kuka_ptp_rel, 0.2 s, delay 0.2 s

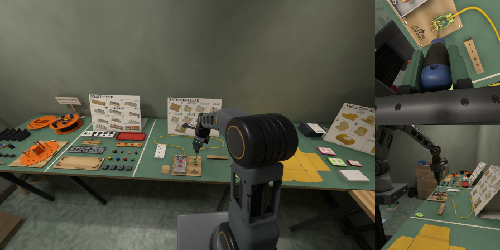R joints -7 17 112 11 47 114, 481 79 193, 6 15 -99, 91 -42 -1, 31. Torso joints 508. Base. Camera 24 162 745, 75 -4 -66, -6 -100 0

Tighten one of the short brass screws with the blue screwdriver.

PTP_REL {A1 -0.14, A2 2.07, A3 -3.09, A4 -1.02, A5 4.87, A6 -23.81}
GRIP(21.9)
